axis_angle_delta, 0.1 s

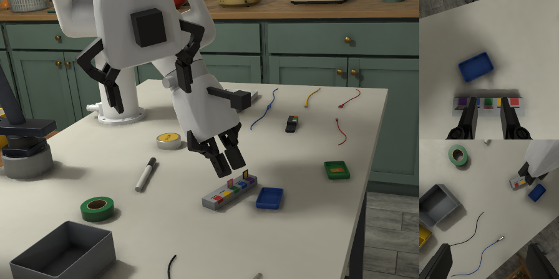R 412 -227 1075, 1 13 -99, 75 65 9, 89. L 456 -41 892, 45 -22 -87, -43 -90 0, 30. Camera 697 -842 1276, -30 88 -38, 95 29 -7

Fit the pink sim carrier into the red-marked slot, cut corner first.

left position: 0.0 0.1 -1.3; rotation: 0.18 0.02 -0.98 0.5; gripper: 2.4
